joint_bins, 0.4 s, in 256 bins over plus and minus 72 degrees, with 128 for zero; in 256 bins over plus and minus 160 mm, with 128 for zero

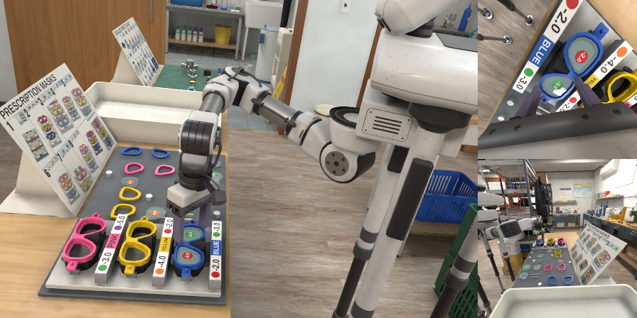R joints 22 103 -83 125 -76 88 -57, 525 259 71, 0 0 -100, 33 94 0, 66. Torso joints 593. Base. Camera 252 901 619, 25 -85 -46, -94 -33 11

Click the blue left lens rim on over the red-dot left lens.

130 130 132 127 132 131 126 152 128 128 128 128
